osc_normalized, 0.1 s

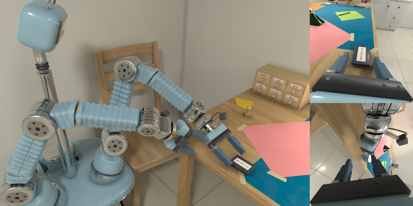R 438 335 86, 30 73 -62, 24 57 79, 57. L 526 449 27, 88 6 -46, 2 -100 -9, 74. Camera 855 -192 656, -67 54 -52, 63 78 0

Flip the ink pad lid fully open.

[0.000, 0.000, 0.000, 0.000, 0.000, 0.000, -0.21, 0.000, 0.000, 0.000, 0.000, 0.000, 0.000, -0.56]
